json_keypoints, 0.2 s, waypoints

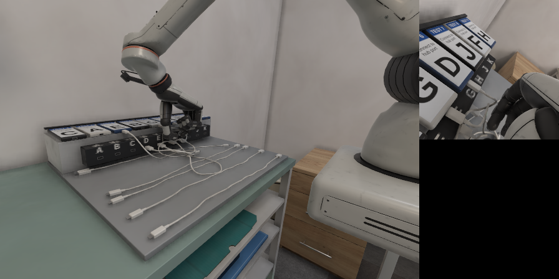R 624 82 66, -1 -6 -100, 2 -100 6, 4, tips 25 49 154, 25 86 157, 9 62 105, -14 57 94, -31 55 85. Base. Camera 123 526 254, 62 -74 -27, -76 -65 5
{"arm": {"points": [624.9, 89.2, 186.0, 623.6, 94.0, 65.5, 624.2, 70.2, 66.9], "thumb": [24.6, 48.7, 154.4], "index": [25.2, 86.1, 157.4], "middle": [9.3, 61.5, 105.0], "ring": [-14.0, 57.4, 94.0], "little": [-30.8, 55.3, 84.5]}, "base": [0.0, 0.0, 0.000]}

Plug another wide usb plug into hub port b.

{"arm": {"points": [624.7, 86.9, 186.1, 623.4, 91.2, 65.6, 623.9, 68.2, 67.0], "thumb": [24.5, 48.3, 154.9], "index": [25.1, 84.7, 156.7], "middle": [9.3, 61.7, 105.4], "ring": [-14.1, 57.5, 94.3], "little": [-30.4, 55.2, 84.7]}, "base": [0.0, 1.1, 0.000]}
